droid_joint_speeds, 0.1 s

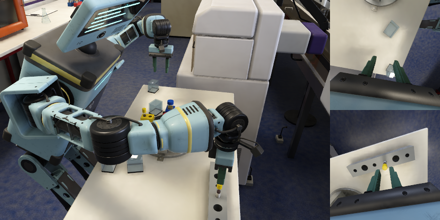R joints 126 33 -96 63 97 -92 33, 638 -284 128, 0 0 -100, -6 -100 0, 25. L joints 154 77 -102 135 113 -101 -31, 330 327 196, 0 -1 -100, -100 0 0, 48. Torso joints 398. Base. Camera 575 -911 727, -15 84 -52, 98 18 1

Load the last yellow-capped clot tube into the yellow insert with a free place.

[-0.10, -0.04, -0.04, -0.01, -0.09, 0.06, 0.01, 0.77, 0.00, 0.00, 0.00, -0.01, 0.00, 0.00, -0.01, 0.56, 0.000, 0.000, 0.000, 0.00]
